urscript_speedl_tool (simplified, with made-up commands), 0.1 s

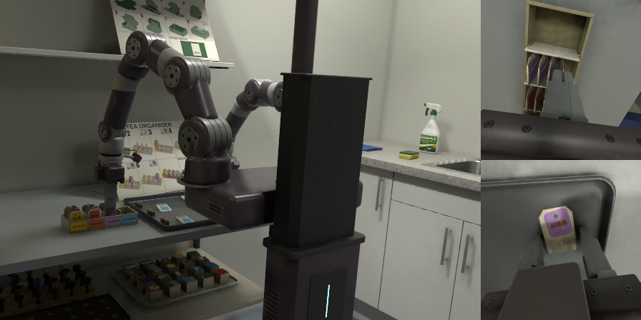R -46 457 1746, 0 100 0, 73 0 68, 50. L -371 401 1354, -4 100 6, 58 7 -81, 1. Base. Camera 475, 1 18 98, 100 -5 0

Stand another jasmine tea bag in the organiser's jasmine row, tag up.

right: speedl(in_tool([0.001, 0.000, 0.000, -0.01, -0.05, 0.03]), a=5)
right: rq_move(179)
left: speedl(in_tool([0.002, 0.008, 0.018, 0.03, -0.01, 0.00]), a=5)
left: rq_move(224)
set_base([0.000, 0.000, 0.00])
